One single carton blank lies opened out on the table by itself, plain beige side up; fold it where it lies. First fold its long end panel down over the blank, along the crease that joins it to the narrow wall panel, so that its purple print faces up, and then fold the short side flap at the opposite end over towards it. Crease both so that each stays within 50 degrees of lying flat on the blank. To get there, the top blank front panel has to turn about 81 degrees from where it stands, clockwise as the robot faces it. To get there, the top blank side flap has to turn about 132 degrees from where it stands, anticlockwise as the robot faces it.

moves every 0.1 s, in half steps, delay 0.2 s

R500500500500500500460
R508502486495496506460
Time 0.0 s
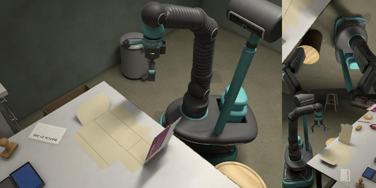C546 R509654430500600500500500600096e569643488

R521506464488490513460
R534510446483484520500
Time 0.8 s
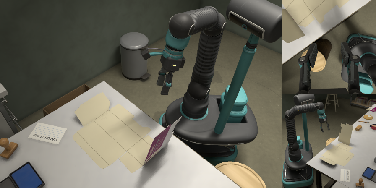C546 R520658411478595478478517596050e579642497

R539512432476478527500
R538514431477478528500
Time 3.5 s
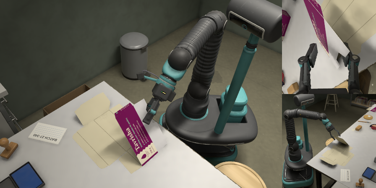C546 R503672388451570448496557582050e581642500

R477540525483528483500
R481542523483526483500
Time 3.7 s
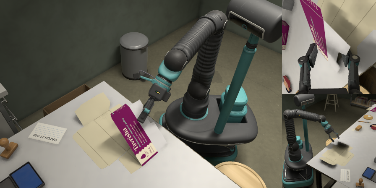C546 R500675392450571449509562578050e582642501

R487542521483524483500
R499538519485520487500
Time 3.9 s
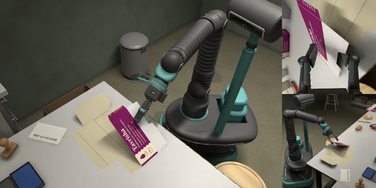C546 R498678394450571450518565574050e582642502

R507530517490514490500
R516516519495508494500
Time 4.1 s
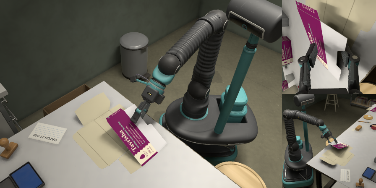C546 R495684396450571450531569565050e583642502

R521504515499506494500
R523490502504504491500
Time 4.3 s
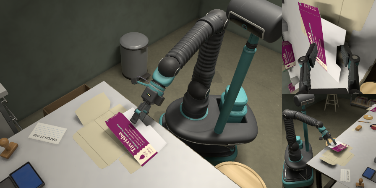C546 R496687398450570450537570561050e584642504

R521482485509504484500
R512480459516504477500
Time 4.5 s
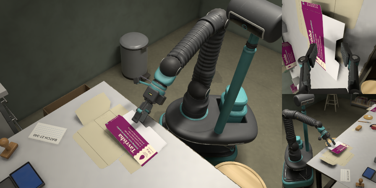C546 R498688400450571450540570559050e586642506

R503484438523506472500
R496494430524506470500
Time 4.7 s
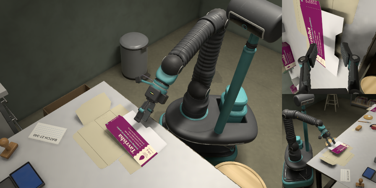C546 R501686399453575453545566560050e584642504

R493502431524506470500
R489508433524506470500
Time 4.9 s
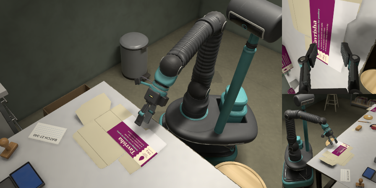C546 R501685395458581458550559563050e578642495

R489514430523506472500
R493520431522506474500
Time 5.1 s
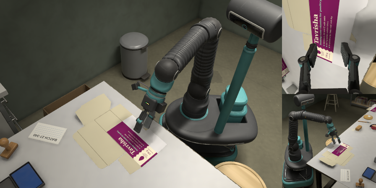C546 R501684387467588467558547567050e571644484

R495526435523506475500
R498532452517504480500
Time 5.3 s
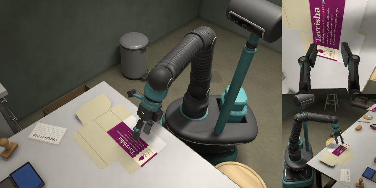C546 R500685380476594476564534569050e563648471

R500536470510502490500
R502530487504500495500
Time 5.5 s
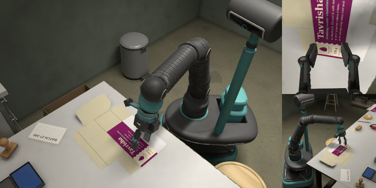C546 R499688371486598487569519570050e556654459

R501526496
R499514502
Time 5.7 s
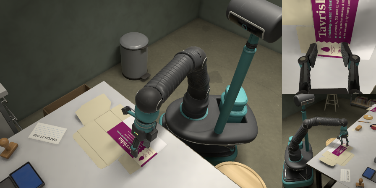C546 R499692368491599491570513570050e553658453

R499506502
hold
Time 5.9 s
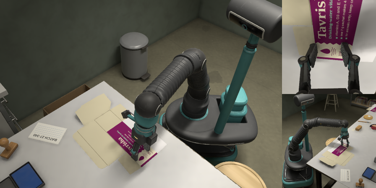C546 R499695367492599492570512570050e553658453

hold
hold
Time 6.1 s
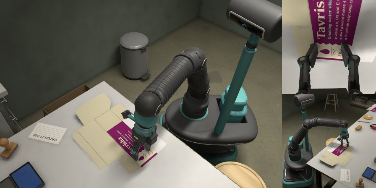C546 R500695367492599492570512570050e553658453

hold
hold
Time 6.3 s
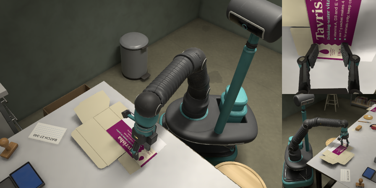C546 R500695367492599492570511570050e553658453

R494482501501500508460
R489458509502500511460
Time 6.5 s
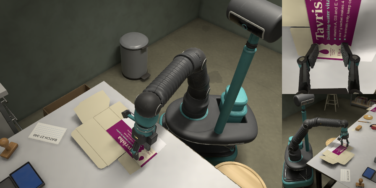C546 R500695367492599492570511571050e553658453

R475442534491496506460
R459446559480492497460
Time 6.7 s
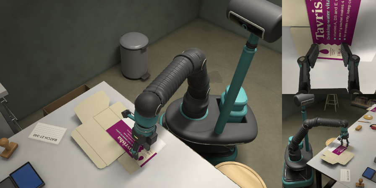C546 R499694367492599492570511570050e553658452

R447454576471488492460
R442468579470486490460
